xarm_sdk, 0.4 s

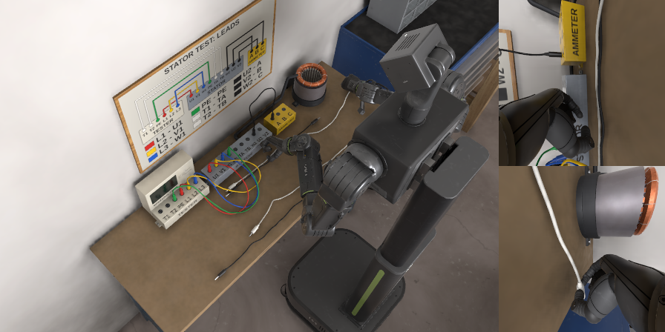R 437 -415 869, 16 -67 -72, 97 23 0, 2, tips 15 28 90, 15 49 91, 5 37 60, -8 34 54, -18 33 48. L 462 76 874, 29 63 -72, -91 41 0, 8, tips 15 -24 90, 15 -54 92, 5 -37 62, -8 -34 56, -18 -33 50. Base. Camera -181 824 2383, 37 -38 -85, -72 -70 1
right.set_servo_cartesian([436.7, -415.4, 868.8, 179.8, 43.7, 103.2])
right.set_gripper_position(20)
right.move_thumb(14.9, 28.2, 89.8)
right.move_index(15.3, 48.6, 91.0)
right.move_middle(5.3, 36.9, 59.9)
right.move_ring(-8.4, 33.5, 53.8)
right.move_little(-18.0, 32.7, 48.5)
left.set_servo_cartesian([461.6, 75.7, 874.2, -179.8, 43.7, -114.4])
left.set_gripper_position(90)
left.move_thumb(14.8, -24.4, 90.4)
left.move_index(14.5, -54.1, 92.0)
left.move_middle(5.4, -36.8, 62.0)
left.move_ring(-8.5, -34.0, 55.6)
left.move_little(-18.1, -32.7, 50.3)
base.move(0.0, 0.0, 0.0)

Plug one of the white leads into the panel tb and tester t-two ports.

right.set_servo_cartesian([437.3, -412.3, 877.6, 179.8, 43.7, 103.2])
right.set_gripper_position(0)
right.move_thumb(17.9, 51.5, 74.4)
right.move_index(20.3, 27.6, 75.0)
right.move_middle(5.3, 36.9, 56.7)
right.move_ring(-8.4, 33.5, 51.1)
right.move_little(-17.4, 33.4, 45.0)
left.set_servo_cartesian([461.6, 75.9, 874.2, -179.8, 43.7, -114.4])
left.move_thumb(15.2, -24.4, 90.4)
left.move_index(14.4, -53.8, 92.0)
left.move_middle(5.3, -36.9, 62.0)
left.move_ring(-8.5, -33.7, 55.2)
left.move_little(-17.7, -33.1, 49.9)
